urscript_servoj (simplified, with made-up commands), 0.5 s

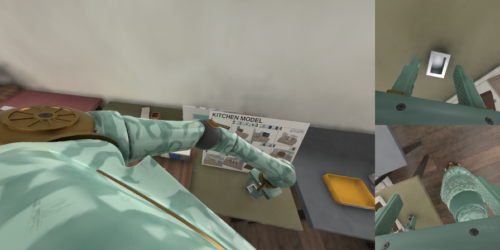R joints 112 92 -110 125 -126 110 -114, 309 -425 303, 0 0 -100, -93 -36 0, 110. L joints 62 -12 -102 53 92 -83 -111, 394 -96 39, 0 1 -100, 46 89 1, 49. Torso joints 474. Base. Head 39 50. Camera 88 48 667, 49 40 -77, 63 -77 0
right: servoj([1.9553, 1.6140, -1.9218, 2.1767, -2.2046, 1.9168, -1.9945])
right: rq_move(0)
left: servoj([1.0798, -0.2135, -1.7749, 0.9274, 1.6015, -1.4490, -1.9385])
left: rq_move(141)
set_torso([0.474])
set_base([0.000, 0.000, 0.0000])
set_head([0.6868, 0.8786])

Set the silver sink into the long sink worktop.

right: servoj([1.9543, 1.6131, -1.9230, 2.1758, -2.2041, 1.9143, -1.9934])
left: servoj([1.0659, -0.2337, -1.8007, 0.8666, 1.6101, -1.4014, -1.9879])
left: rq_move(206)
set_base([0.000, 0.000, 0.0002])
